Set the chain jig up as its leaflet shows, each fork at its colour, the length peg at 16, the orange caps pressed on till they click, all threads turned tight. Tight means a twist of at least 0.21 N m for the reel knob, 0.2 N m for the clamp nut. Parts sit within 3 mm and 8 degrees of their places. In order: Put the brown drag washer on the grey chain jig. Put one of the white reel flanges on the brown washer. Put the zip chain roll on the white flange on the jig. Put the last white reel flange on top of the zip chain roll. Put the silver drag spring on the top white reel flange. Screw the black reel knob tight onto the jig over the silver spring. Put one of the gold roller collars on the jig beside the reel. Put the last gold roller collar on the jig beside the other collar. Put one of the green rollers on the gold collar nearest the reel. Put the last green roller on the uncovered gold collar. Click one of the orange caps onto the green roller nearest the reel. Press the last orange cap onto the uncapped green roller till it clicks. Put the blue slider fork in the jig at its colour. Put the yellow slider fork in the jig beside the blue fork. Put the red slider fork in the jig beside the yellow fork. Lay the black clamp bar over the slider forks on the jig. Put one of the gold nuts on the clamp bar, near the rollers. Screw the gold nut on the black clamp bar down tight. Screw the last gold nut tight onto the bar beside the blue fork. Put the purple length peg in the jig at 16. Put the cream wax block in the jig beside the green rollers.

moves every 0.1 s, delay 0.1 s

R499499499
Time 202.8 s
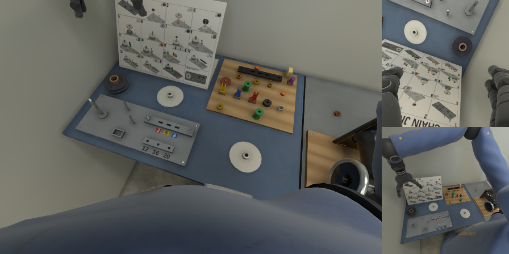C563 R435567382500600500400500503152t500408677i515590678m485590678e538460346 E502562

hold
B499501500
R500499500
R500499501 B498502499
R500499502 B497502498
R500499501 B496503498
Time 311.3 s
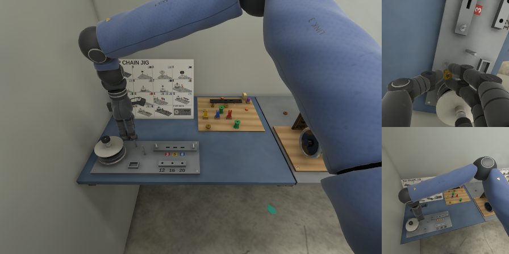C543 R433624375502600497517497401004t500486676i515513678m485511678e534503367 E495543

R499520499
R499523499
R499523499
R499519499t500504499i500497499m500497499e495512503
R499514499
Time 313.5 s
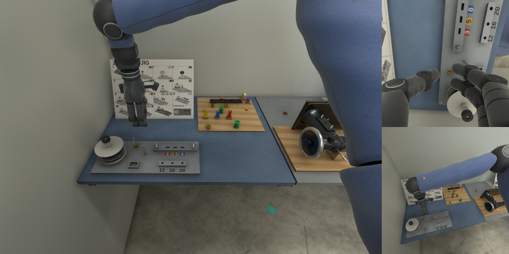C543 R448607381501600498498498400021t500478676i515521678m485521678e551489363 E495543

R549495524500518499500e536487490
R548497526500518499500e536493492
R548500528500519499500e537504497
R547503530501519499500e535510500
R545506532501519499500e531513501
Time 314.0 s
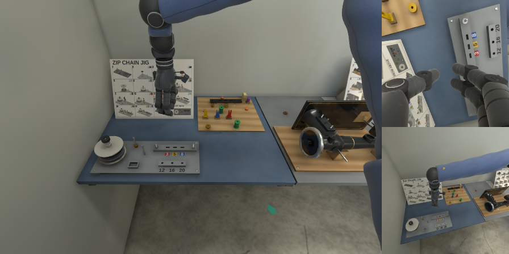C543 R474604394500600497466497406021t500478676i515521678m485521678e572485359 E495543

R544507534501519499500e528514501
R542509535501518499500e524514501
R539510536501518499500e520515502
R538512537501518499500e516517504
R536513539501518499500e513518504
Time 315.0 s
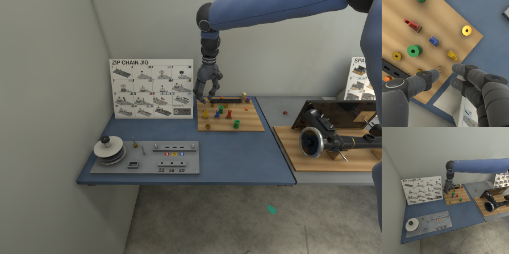C543 R515618434499600498415498447021t500478676i515521678m485521678e591501361 E495543

R521529536502514499500
R515528525502510499500
R507523514502505500500
R501512505502502500500
R500503500
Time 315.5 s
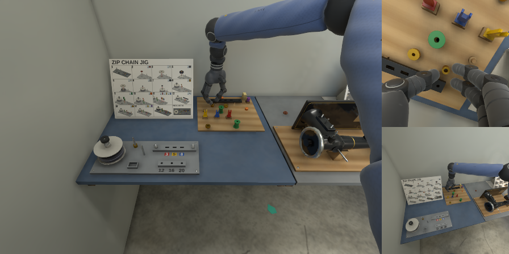C544 R525632450499600499406499466021t500478676i515521678m485521678e589514366 E495543

hold
hold
R499505499
R499511499
R499512499
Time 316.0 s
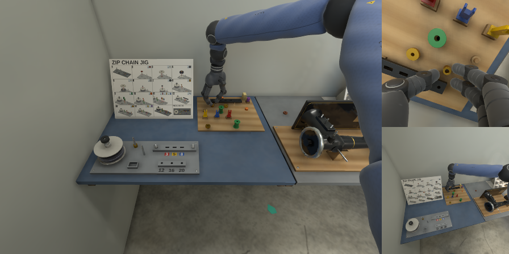C543 R525634450499600500406499466021t500478676i515521678m485521678e590515366 E495543

R499507499
R499502498
hold
Rm500501500
Rt500503499i500497499m500498500
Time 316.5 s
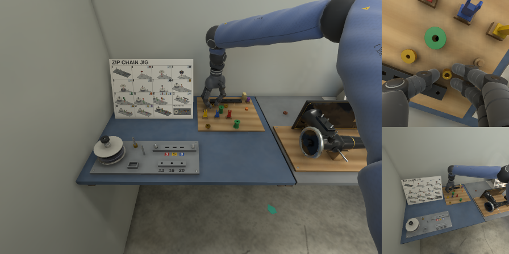C543 R525638450499600500406499466021t500478676i515521678m485521678e590517367 E495543

Rt500503500i500496500m500497500
Rt500504500i500496500m500496500
Rt500503501i500496501m500496501
Rt500504500i500496500m500496500
Rt500504500i500495500m500495500
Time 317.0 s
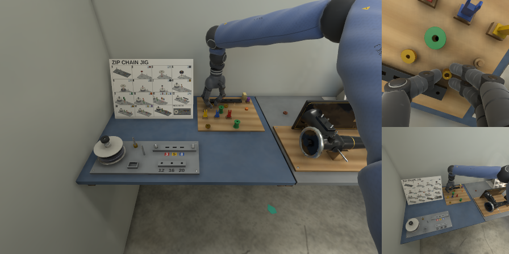C543 R525638450499600500406499466012t500482676i515516678m485517678e590517367 E495543

Rt500505500i500495500m500495500
Rt500499500i500498500m500495500
Rt500501499m500499499
Rt500505498i500497498m500498498
Rt500506498i500497498
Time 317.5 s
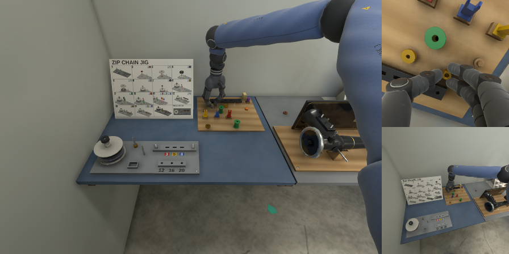C543 R525638450499600500406499466007t500484676i515513678m485513678e590517367 E495543

R500498499
R499492499i500496499m500497499
R498484499
R496471497500499500500
R494460493500498500500
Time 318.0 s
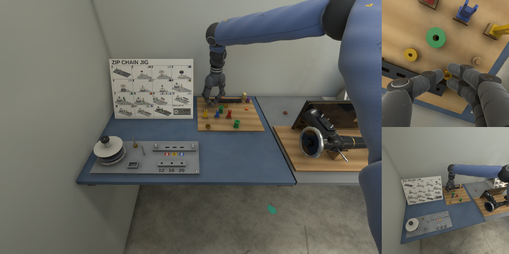C543 R525634450499600500406499466005t500485676i515513678m485513678e590516366 E495543

R488453486500496500500t500505498m500496499
R480453478499494500500
R472461470499491500500
R466470465499489500500e488471493
R462478461499488500500e483468492
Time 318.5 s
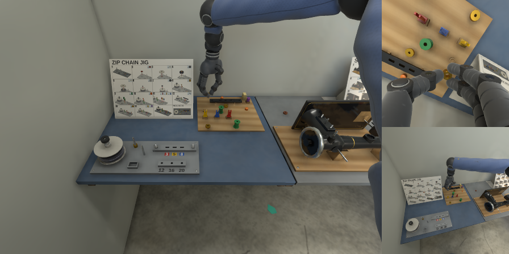C543 R516613440499600500410499456005t500486676i515513678m485513678e591504362 E495543

R461483458499487500500e484475494
R461490457498486500500
R461494458498486501500
R460498458499487501500
R459500457499487501500e484496502
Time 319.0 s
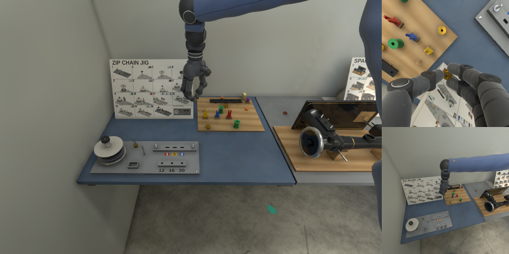C543 R496607419499600499423498436005t500486676i515513678m485513678e585492359 E495543

R459502456499487500500
R460503457498487500500
R460506457498487501500
R461508457498487501500e479502505
R461509457499486501500e476502505
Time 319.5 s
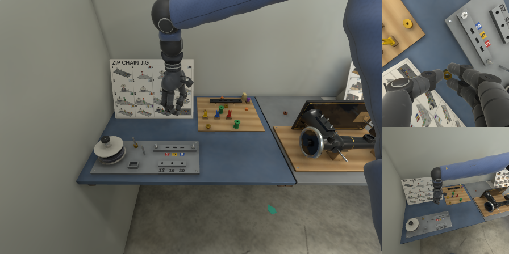C543 R476610397499600497440497420005t500486676i515513678m485513678e575490361 E495543

R460509458499486501500e474503505
R461510458499487501500e472506506
R461512458499487501500e471507506
R462513459499487501500e470508506
R464514461499488501500e469508505
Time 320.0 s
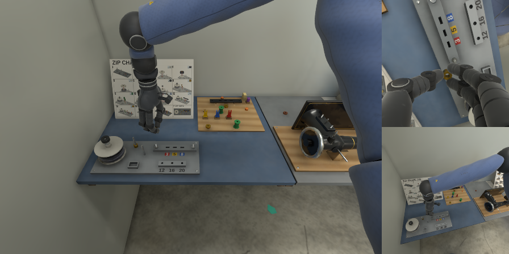C543 R456616375499600496462496408005t500486676i515513678m485513678e560490363 E495543

R471513469499491501500
R479511477499493501500
R489505488
R496501495500499501500
hold
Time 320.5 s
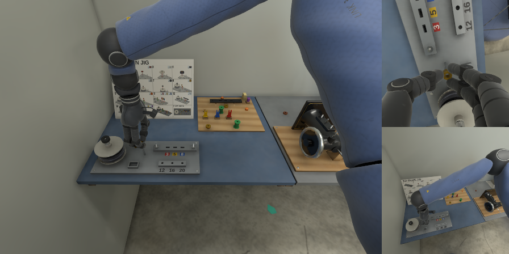C543 R445622363499600495474495404005t500486676i515513678m485513678e547494365 E495543

hold
hold
R499500499500500499500
R500501499
R500501499501500499500
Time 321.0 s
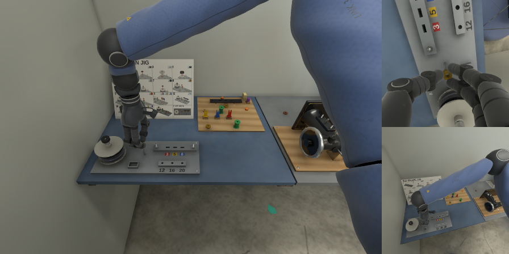C543 R445622363499600495474495404005t500486676i515513678m485513678e547494365 E495543

R500504499
R499509499
R499516499
R499521499
R500523499e494515506
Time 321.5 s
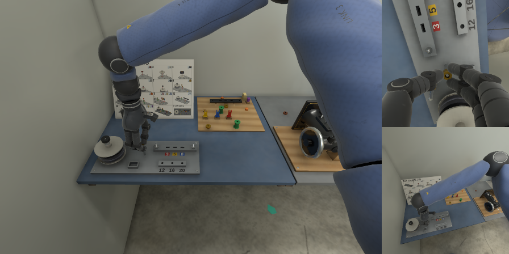C543 R445627363499600495474495404005t500486676i515513678m485513678e546496366 E495543

R500523499e494514505
R499519498
R499514499
R500507500
R500502499
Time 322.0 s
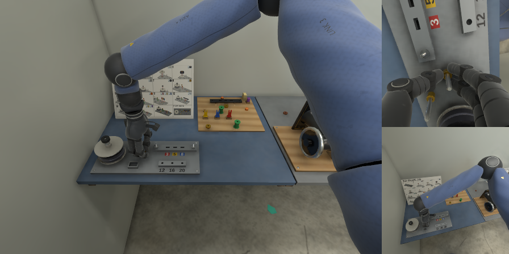C543 R445638363499600495474496404005t500486676i515513678m485513678e543503368 E495543

Rt500504499i500495498
hold
Rt500503499i500496498m500497499
R499499499t500501500i500499500m500499500
Rt500499500i500501500m500501500
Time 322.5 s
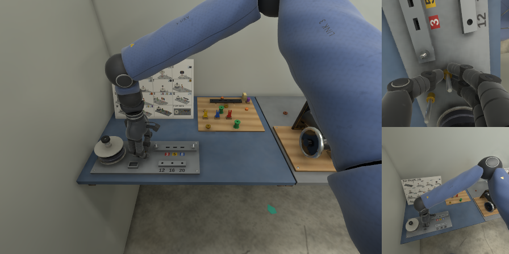C543 R445638363499600496474496404005t500486676i515513678m485513678e544503368 E495543

R499498499t500498500i500502500m500502500
R499496499t500496500i500503500m500503500
R500485499t500496500i500505500m500504500
R500472499t500489500i500513500m500512500
R500458500i500511500
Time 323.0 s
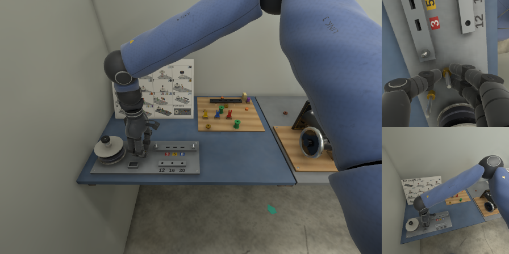C543 R445634363499600496474496404014t500481676i515518678m485517678e544502368 E495543

R502450501t500493500e511469487
R513450505500499500500t500497500e520468486
R525456510500498500500e531472487
R538468515500497500500
R546480519500497499500
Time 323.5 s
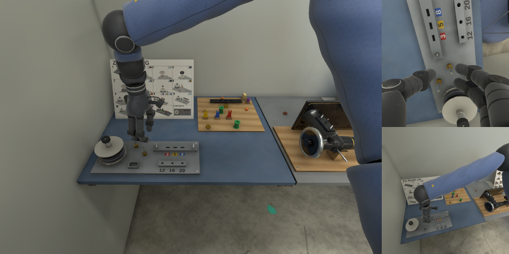C543 R453611367499600496476496403033t500472676i515527678m485527678e554487362 E495543

R549489521500496499500
R549495520500496499500e543497492
R550500520501497499500e543499491
R550502520501497499500e542502492
R551505520501496499500e541504492
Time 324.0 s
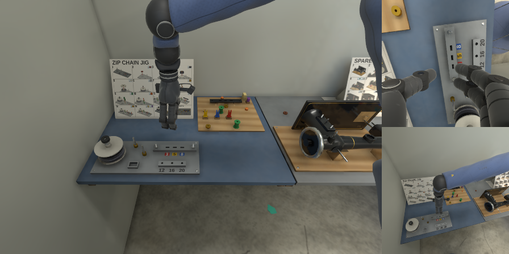C543 R479607377499600497482497402033t500472676i515527678m485527678e577483357 E495543

R550507520501496499500e540506492
R550509520501496500500e538508491
R550510520501497499500e537508491
R549511520501497499500e535509491
R548511520501496499500e533510491
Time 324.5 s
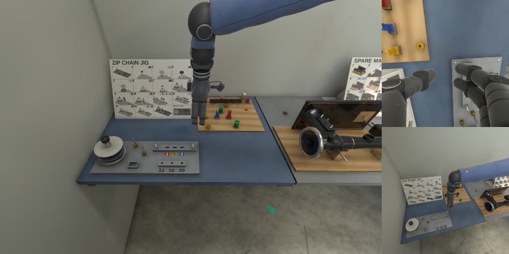C543 R505612389499600498488498401033t500472676i515527678m485527678e598486351 E495543

R549513519501496499500e533511490
R549514519501497499500e532511490
R549514520501497500500e530513491
R548514520501497500500e533523493
R547516518501497499500e534531495
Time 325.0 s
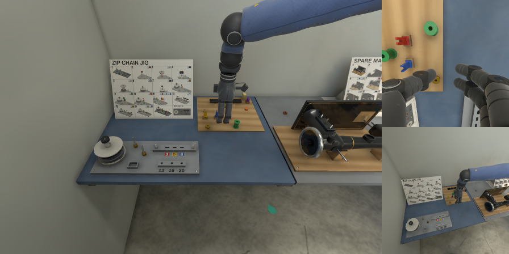C543 R531620400499600499495499400033t500472676i515527678m485527678e615491346 E495543

R544518517501497499500
R535515514501497499500
R524511509501498499500
R512505504
hold
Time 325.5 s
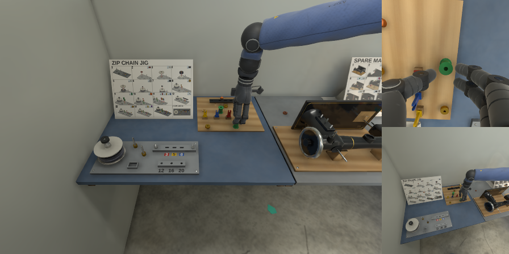C543 R550628407499600499500499400033t500472676i515527678m485527678e628502343 E495543

R499499499
hold
R499500499
R499509499
R499518499e502518506
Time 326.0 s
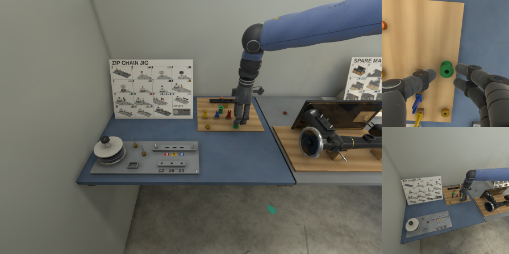C543 R550629407499600500500500400033t500472676i515527678m485527678e629502343 E495543

R499520500e504524507
R499515500501500500500e505522505
R499507499e505513502
hold
R499498498
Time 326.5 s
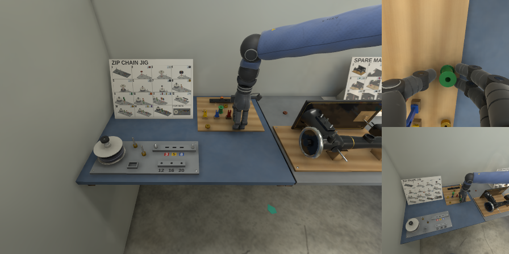C543 R550637407499600500500500400033t500472676i515527678m485527678e630510345 E495543

hold
Rt500504500i500495500m500496500
Rm500495500
Rt500504500i500494500m500495500
Rt500504500i500494500m500495500
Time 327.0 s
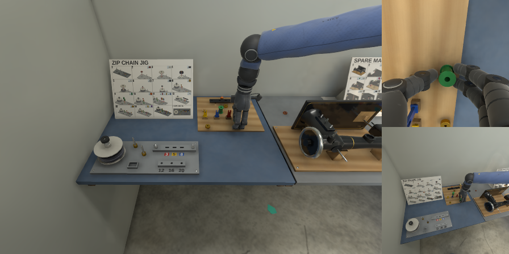C543 R550637407499600500500500400026t500475676i515523678m485523678e630510345 E495543

Rt500504500i500494500m500495500
Rt500504500i500494500m500495500
Rt500504500i500494500m500495500
Rt500504500i500494500m500495500
Rt500501501i500494500m500495500
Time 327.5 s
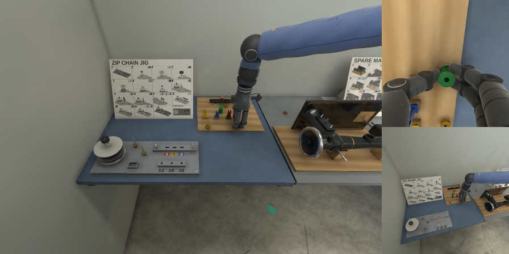C543 R550637407499600500500500400013t500481676i515515679m485516678e630510345 E495543

Rt500501499i500498499m500499499
Rt500505498i500497498m500497498
Rt500508497i500496498m500496498
R498498499t500508497i500495497m500495498
R495494498i500494497m500494498
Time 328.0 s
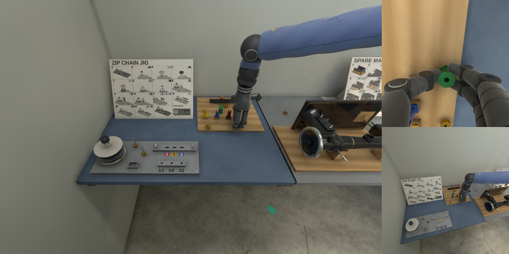C543 R550637407499600500499500400009t500482676i515513678m485515678e630510345 E495543

R490491497i500494498
R478489493500499500500
R464489489500498500500
R452489486500498500500e471493516
R447490485499498500500
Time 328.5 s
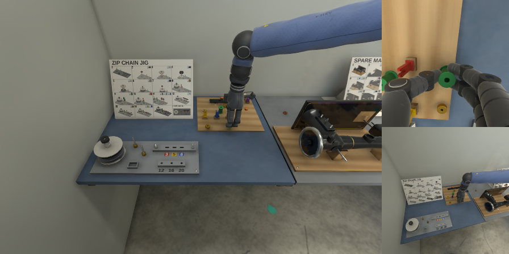C543 R539633404499600501501501400009t500482676i515513678m485515678e626508347 E495543

R445490484499498500500
R445490484500498500500
R445490484500497500500e461494517
R445491484499497500500e459493516
R445491484499498500500e459495515
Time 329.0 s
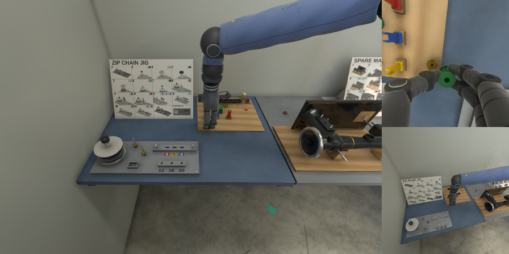C543 R511628396500600500506500400009t500482676i515513678m485515678e607504356 E495543

R445491484499498501500e460498514
R445491484500498501500e459498513
R445492484500497500500e457498512
R445492484e455500511
R445492484499498500500e455499509
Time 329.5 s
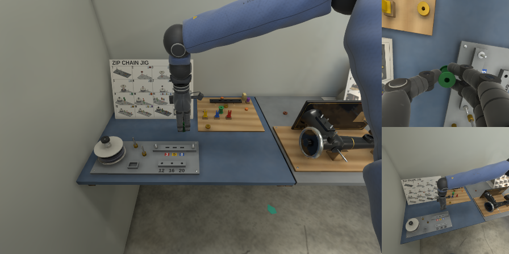C543 R483625389501600499510499400009t500482676i515513678m485515678e584501364 E495543

R445492484499498501500e455499507
R445493484500497501500e454498505
R445493483500497500500
R445493483500498500500
R445494484500498501500
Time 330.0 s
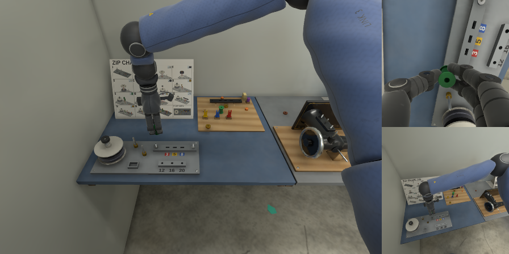C543 R455621381501600498514498401009t500482676i515513678m485515678e558499367 E495543

R449496485500498501500
R458497487500498501500e462502498
R469499490
R484499495
hold
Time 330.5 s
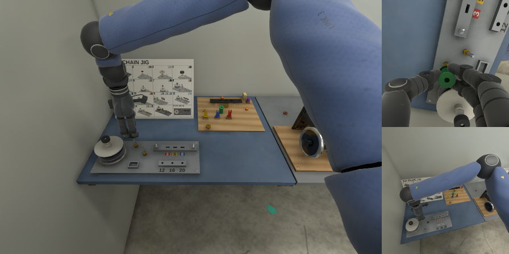C543 R433620374500600498517498401009t500482676i515513678m485515678e537499366 E495543

hold
R500499499
hold
hold
R499499499500500499500
R500500499
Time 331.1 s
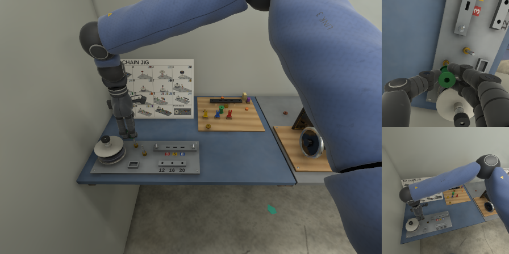C543 R433620374500600498517498401009t500482676i515513678m485515678e537500366 E495543

R499501498501500499500
R499502498501500499500
R499503498
R500506499500500499500
R500512499
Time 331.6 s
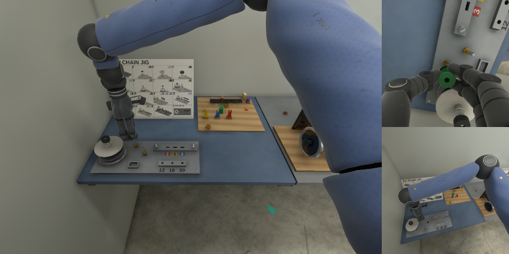C543 R433621374501600498516498401009t500482676i515513678m485515678e535500366 E495543

R499516499
R499519499
R499518499
R499515499
R499510499
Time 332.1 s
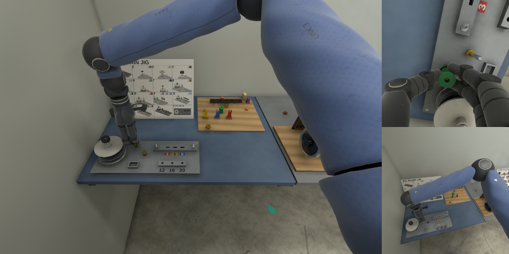C543 R433630374502600498517498401009t500482676i515513678m485515678e533506368 E495543

R499505499
hold
hold
Rt500503499i500497499m500497499
R499498499t500501500i500499500m500499500
Rt500499500i500502500m500502500
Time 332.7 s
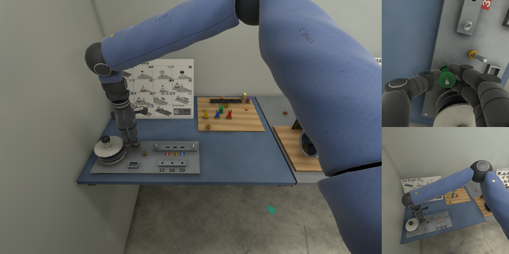C543 R433633374502600498516498401009t500482676i515513678m485515678e533508369 E495543

R499498499t500497500i500503500m500503500
R499498499t500496500i500504500m500504500
R499495499t500492500i500511500m500508500
R499486499t500493500i500512499m500509500
R500474499t500495500i500509499m500507500e503484495
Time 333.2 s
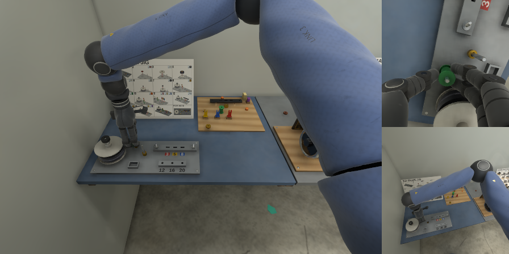C543 R433631374502600498516498401024t500475676i515521678m485522678e533507369 E495543

R502460500500499500500i500504500e505474491
R505450503500498500500
R513450508500496500500
R522456513500493500500e522470489
R532465519499489500500e524462483
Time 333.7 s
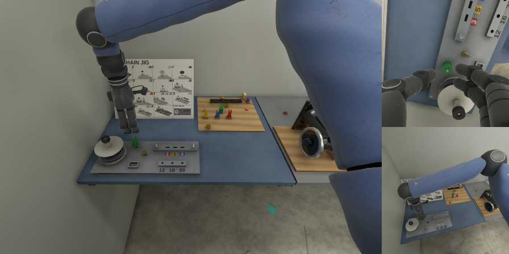C543 R437610377501600499521498402033t500472676i515528678m485527678e539494364 E495543

R538473523499487499500e527465483
R543482526500486500500e531479489
R544489527500486500500e534489494
R546496528500485500500e533494496
R545500528500485500500e533500498
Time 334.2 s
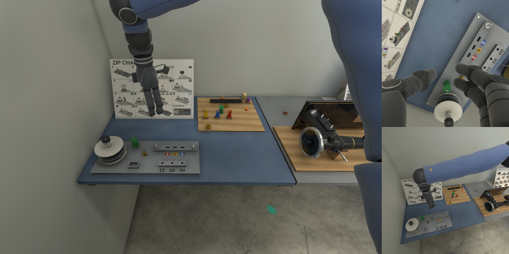C543 R459600390501600498544498410033t500472676i515528678m485527678e555480357 E495543

R545503527500486500500e534507501
R545504527501486500500e532508501
R545507527501485500500
R544509526501485500500
R544511526501486500500
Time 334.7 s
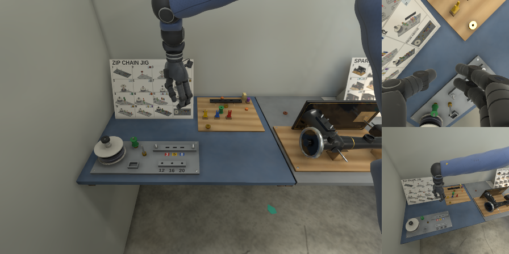C543 R482603405500600499566499425033t500472676i515528678m485527678e572481356 E495543

R544512526501486500500
R544513526500486500500e518506499
R544514526500486499500e520512501
R543515526501486500500e524518503
R543518526501486500500e529528506
